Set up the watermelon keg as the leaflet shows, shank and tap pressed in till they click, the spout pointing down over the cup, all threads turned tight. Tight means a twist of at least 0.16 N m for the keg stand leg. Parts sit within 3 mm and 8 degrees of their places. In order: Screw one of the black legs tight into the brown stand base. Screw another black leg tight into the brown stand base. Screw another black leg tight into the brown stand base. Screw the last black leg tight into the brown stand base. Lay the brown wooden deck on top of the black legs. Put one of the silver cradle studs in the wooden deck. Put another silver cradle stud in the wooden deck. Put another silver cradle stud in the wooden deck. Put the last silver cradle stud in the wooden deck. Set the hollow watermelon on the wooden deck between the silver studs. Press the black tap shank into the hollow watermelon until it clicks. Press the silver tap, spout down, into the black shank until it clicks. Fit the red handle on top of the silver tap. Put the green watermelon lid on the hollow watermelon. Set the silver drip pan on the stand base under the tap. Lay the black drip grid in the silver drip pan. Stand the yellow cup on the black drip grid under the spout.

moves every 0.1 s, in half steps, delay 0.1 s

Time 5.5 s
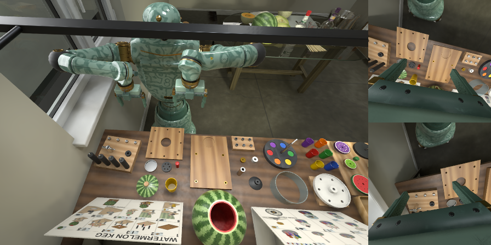C555 R436665388501600500600499495110e365612407 L506641369500600501600500495110e570597399

hold
Re501484506
Re506456517
R499498503e511442524 L501498502
Re513434529
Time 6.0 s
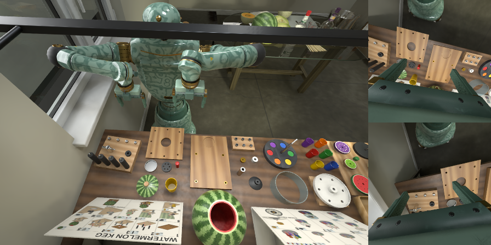C555 R436665388501600500600499495110e366605411 L506641368500600501600500495110e570597399

Re518436529
R501498502e523436531
R501498502e530436532
Re535436532
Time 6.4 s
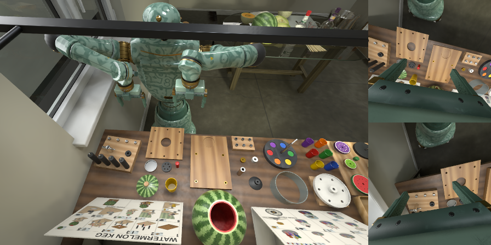C555 R436665388501600500600499495110e372590417 L506641368500600501600500495110e570597399

Re533446529
R498498501e519470518
Re505490506
hold
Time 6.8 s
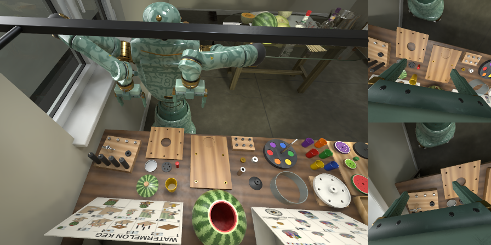C555 R436665388501600500600499495110e377583421 L506641369500600501600500495110e570597399

hold
hold
R508498490e503510488
R517496475e506520471
R527496454e515528456
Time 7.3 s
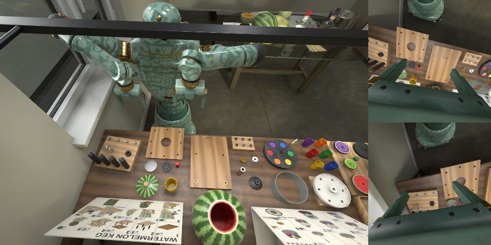C555 R437665387501600500600499495110e377585418 L506641369500600501600500495110e570597399

R535496442e531524453
R538496438
R537494441
R528496456
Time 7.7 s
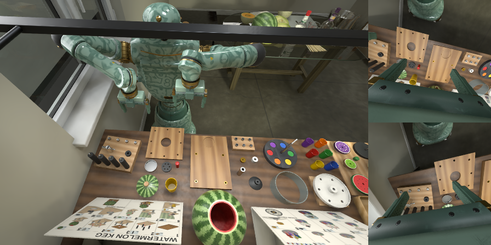C555 R445664374501600501600499495110e386589409 L506641368500600501600500495110e570597399

R518498472
R509498487
hold
hold
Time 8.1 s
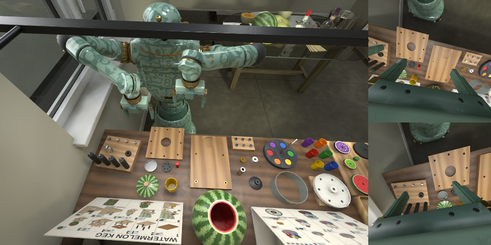C555 R448664369501600501600499495110e389589407 L506641369500600501600500495110e570597399

hold
hold
hold
B501502500
B503509500
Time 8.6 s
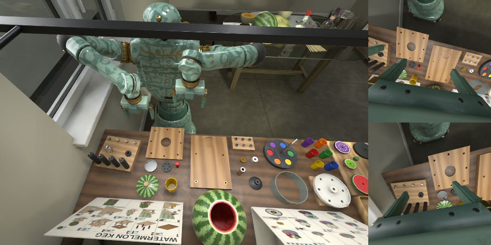C555 R448664369501600500600499495110e389589406 L506641369500600501600500495110e570597399

B507518500
B511527500
B513535500
B516542500
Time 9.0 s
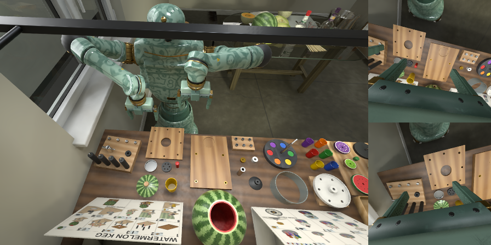C555 R456664365501600500600499495110e396589403 L513641365500600501600500495110e578597396

B519548499
B521553499
B522557500
B522559500
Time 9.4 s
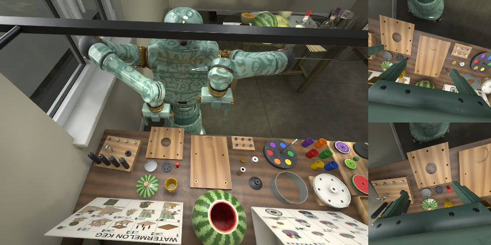C555 R479664355501600500600499495110e423589391 L536641355500600501600500495110e604597384

B522559500
B522557500
B521553500
B519549500
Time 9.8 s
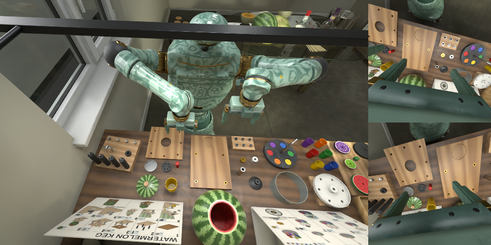C555 R505664344501600500600499495110e447589381 L562641344500600501600500495110e629597373

L497498503 B516543500
B513535500
B511527500
B507519499
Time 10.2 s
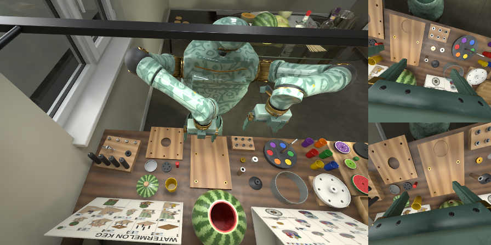C555 R522664336501600500600499495110e463589374 L579641336500600501600500495110e645597366

B503509500
hold
hold
hold
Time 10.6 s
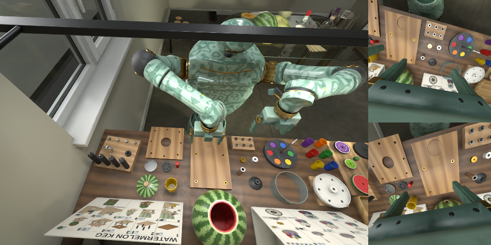C555 R525664335501600500600499495110e465589373 L582641335500600501600500495110e647597365

hold
hold
hold
hold
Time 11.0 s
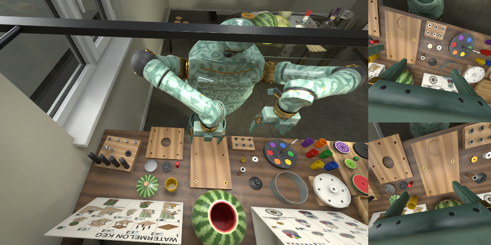C555 R525664335501600500600499495110e465589373 L582641335500600501600500495110e647597365

hold
R482502499500508500460
R459506497500518500460
R431510494500528500460
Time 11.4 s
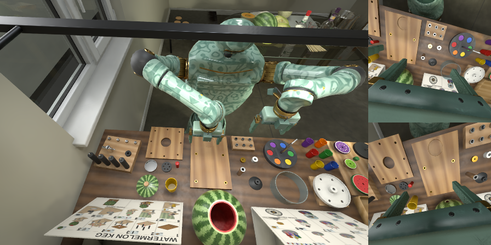C555 R522664334501600500600499491092e462590374 L582641335500600501600500495110e647597365

R413512492500534500467e438520522
R404514492500538500500e428532525
R401516491500542500500e426542526
R400516489501542502500e429544528
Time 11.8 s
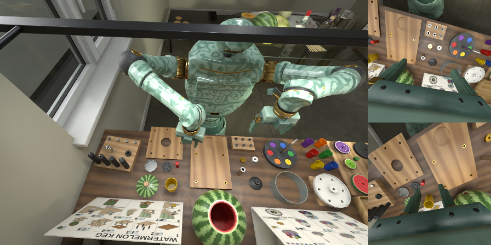C555 R503667332502600500593499464044e446597380 L582641335500600501600500495110e647597365

R398514490499542503500e436546529
R400514489499542503500e443542533
R398516490501542502500e449544532
R398516490501542502500e454546530
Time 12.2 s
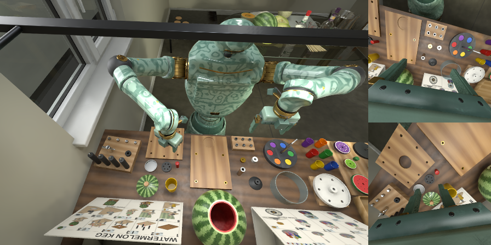C555 R480671329501600500577499436044e433607387 L582641335500600501600500495110e647597365

R398516490501544502500e460542532
R400514489499542503500e470536525
R400514489499542503500e473536523
R397514488501542502500e481526520
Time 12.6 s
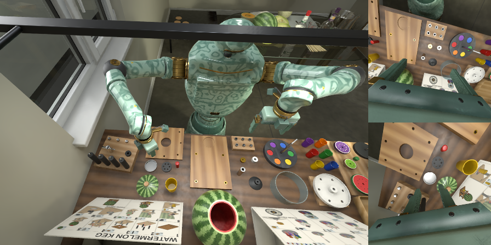C555 R458674326501600500553499415044e425616393 L582641335500600501600500495110e647597365

R397514488501542502500
R403514490499542503500
R410512491499538503500e491522504
R430508493499528503500e495520498
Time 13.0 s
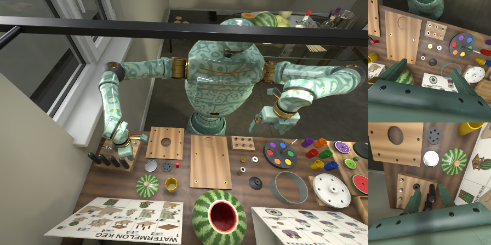C555 R435678324501600500523500403044e423620396 L582641335500600501600500495110e647597365

R454506495499518503500
R477502498498510501500
hold
R500498500
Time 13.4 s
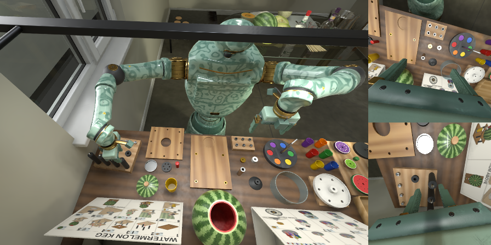C555 R427679323500600500511500401044e422622396 L582641335500600501600500495110e647597365

hold
hold
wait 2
R503496501
hold
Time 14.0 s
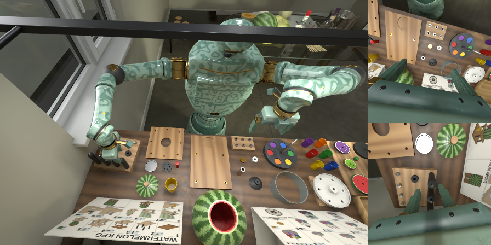C555 R427679323500600500511500401044e422621396 L582641335500600501600500495110e647597365

hold
hold
R500512496
R503528492
R503540492500502500500
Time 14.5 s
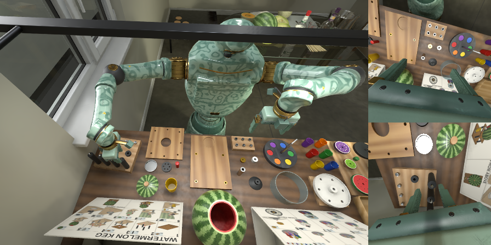C555 R427681322500600500511500401044e423623395 L582641335500600501600500495110e647597365

R502546495
R501542497
R500530500
R501514502
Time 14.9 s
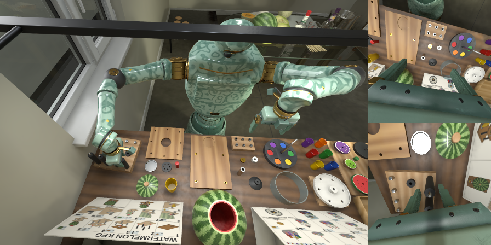C555 R427690321500600500510500400044e423626393 L582641335500600501600500495110e647597365

hold
hold
R501498502499500498470
hold
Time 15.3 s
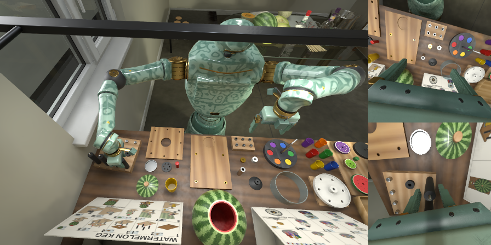C555 R428691321500600500510500400044e422626393 L582641335500600501600500495110e647597365

R500500500500500500500
hold
hold
hold
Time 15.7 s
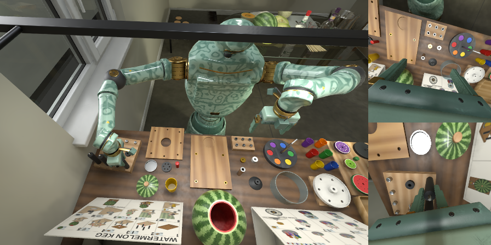C555 R428691321501600500510499400025e423626393 L582641335500600501600500495110e647597365

R498480501
R504462500500498500500
R533452496500490500500
R562452491501482502500
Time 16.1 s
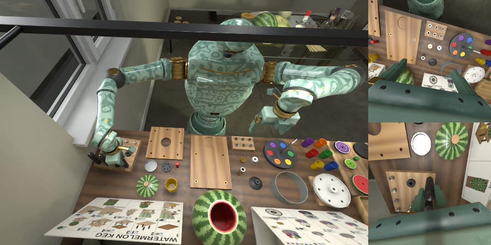C555 R430685320501600499513499401025e423624393 L582641335500600501600500495110e647597365

R582458486501476502500
R594468483500472500500
R598476483501472497500
R598480483501472497500
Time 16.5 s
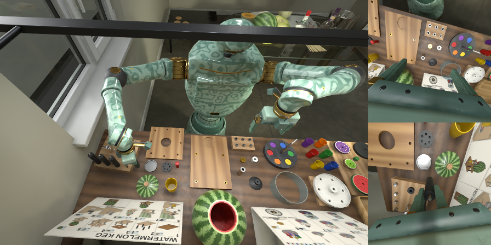C555 R450678317500600500533500406025e428619386 L582641335500600501600500495110e647597365

R600486482500470500500
R601490484498470501500
R600490482499472498500e547482454
R600494482500472500500
